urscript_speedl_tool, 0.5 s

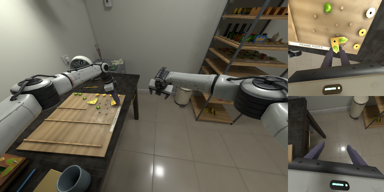R 104 443 525, 7 85 52, 93 14 -35, 96. L -192 486 507, 18 98 -2, -22 6 97, 26. Base. Camera 529, 0 65 76, 100 0 0

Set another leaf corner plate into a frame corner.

speedl(in_tool([0.000, 0.000, 0.000, 0.00, 0.00, 0.00]), a=5) # right
rq_move(64) # right
speedl(in_tool([0.123, -0.089, -0.099, -0.06, 0.03, -0.28]), a=5) # left
rq_move(255) # left
set_base([0.000, 0.000, 0.000])
